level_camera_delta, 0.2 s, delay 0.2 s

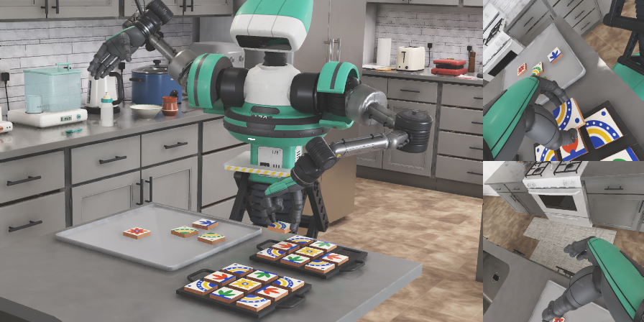R -344 212 2122, -10 59 -80, -89 31 34, 96, tips 15 -12 123, 21 106 124, 4 106 125, -13 107 122, -28 104 102. L 115 568 1882, -1 100 1, 82 2 -57, 45, tips 15 -16 124, 24 -77 125, 6 -77 125, -10 -43 56, -22 -42 51. Base. Camera 632, 1 21 98, 100 -3 0

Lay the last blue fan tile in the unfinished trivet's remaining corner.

R500500500 L613506454500500499485t500488498i499506500m500506499r500500500l500500500 B500500500
